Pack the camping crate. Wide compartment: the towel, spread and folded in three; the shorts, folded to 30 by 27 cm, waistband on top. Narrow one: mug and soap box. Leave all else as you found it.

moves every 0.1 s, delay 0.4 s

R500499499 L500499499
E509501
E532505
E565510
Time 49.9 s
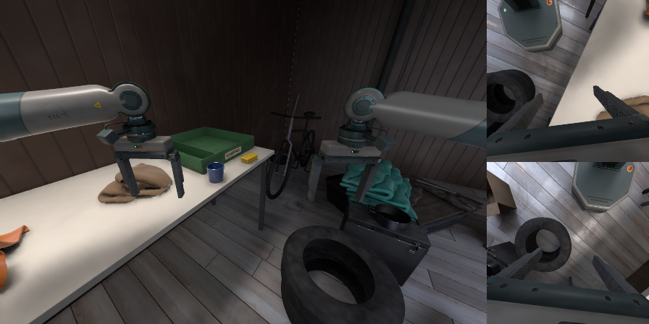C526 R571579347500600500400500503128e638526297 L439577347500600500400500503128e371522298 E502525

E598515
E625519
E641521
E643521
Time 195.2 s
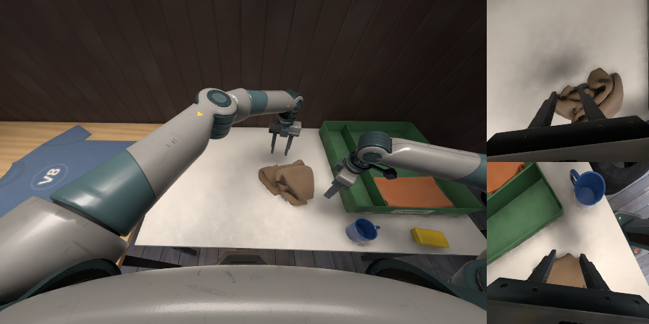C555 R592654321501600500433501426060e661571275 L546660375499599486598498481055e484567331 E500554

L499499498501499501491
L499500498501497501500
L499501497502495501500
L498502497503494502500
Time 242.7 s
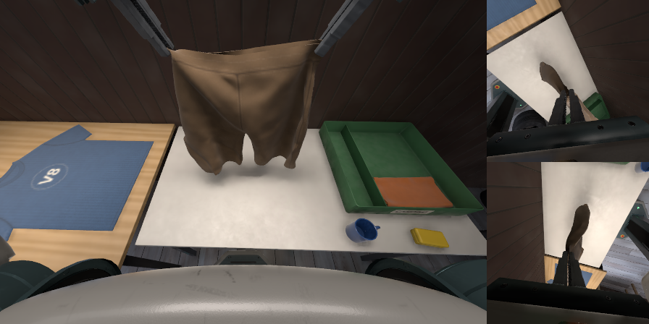C555 R547541356462591516498517401004e636492290 L459541354530592526536464586009e370507296 E500554

hold
L500499498
hold
hold
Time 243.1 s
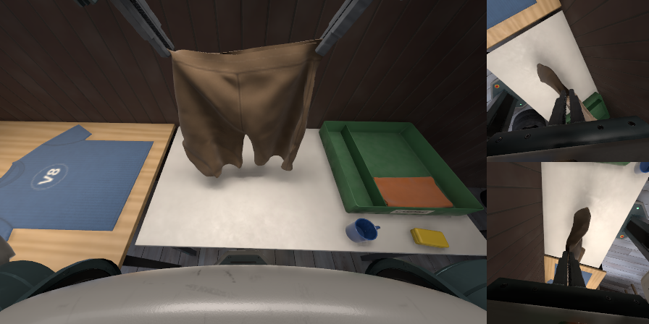C555 R547541356463591516499517401004e636492290 L459541354530592526536464586009e370507296 E500554

hold
hold
hold
hold
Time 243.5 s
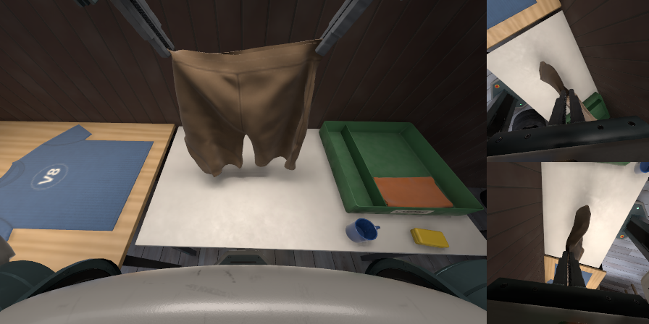C555 R547541356463591516499517401004e636492290 L460541354530592526536464586009e370507296 E500554

hold
hold
hold
hold
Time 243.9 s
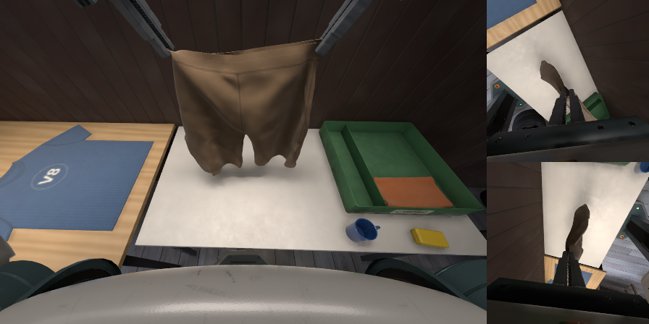C555 R547541356463591516499517401004e636492290 L460541354530592526536464586009e370507296 E500554

hold
hold
hold
hold
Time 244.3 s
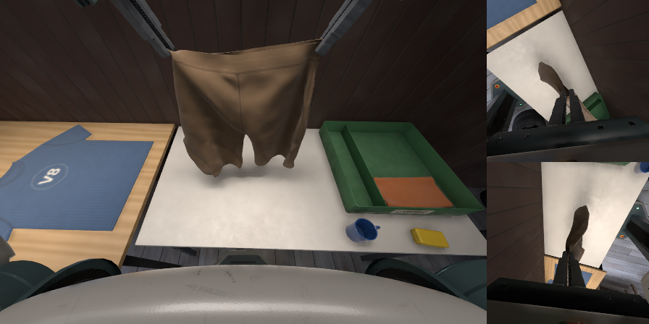C555 R547541356463591516499517401004e636492290 L460541354530592526536464586009e370507296 E500554

hold
hold
hold
hold
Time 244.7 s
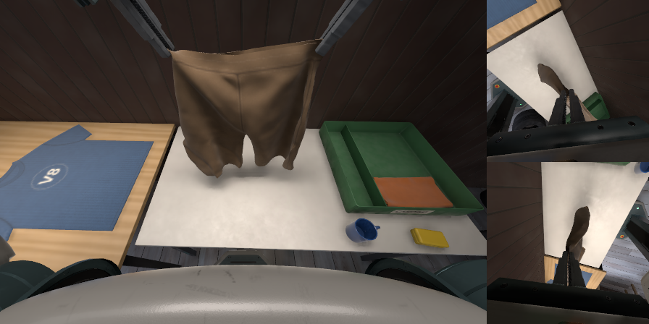C555 R547541356463591516499517401004e636492290 L460541354530592526536464586009e370507296 E500554

hold
hold
hold
hold
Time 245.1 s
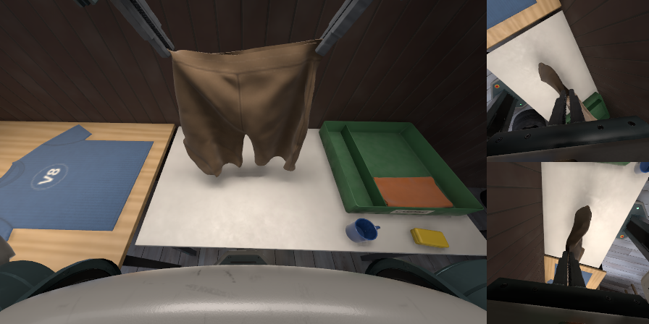C555 R547541356463591516499517401004e636492290 L460541354530592526536464586009e370507296 E500554

hold
hold
hold
hold
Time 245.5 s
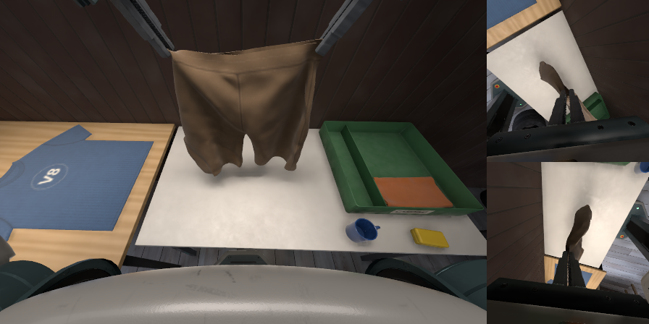C555 R547541356463591516499517401004e636492290 L460541354530592526536464586009e370507296 E500554

hold
hold
hold
hold
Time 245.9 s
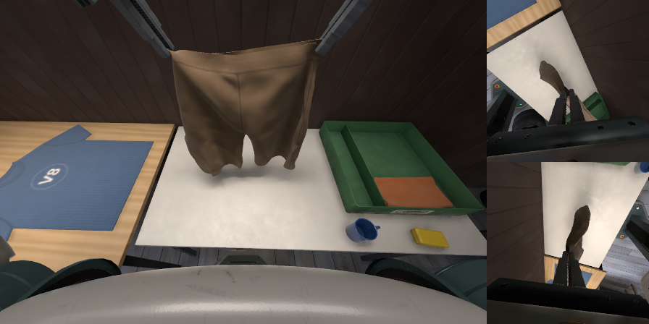C555 R547541356463591516499517401004e636492290 L460541354530592526536464586009e370507296 E500554

hold
hold
hold
hold
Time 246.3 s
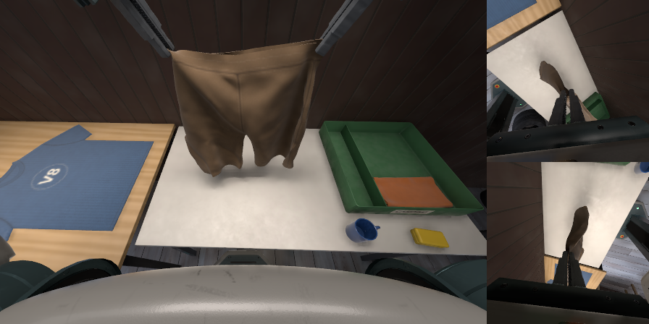C555 R547541356463591516499517401004e636492290 L460541354530592526536464586009e370507296 E500554

hold
hold
hold
hold
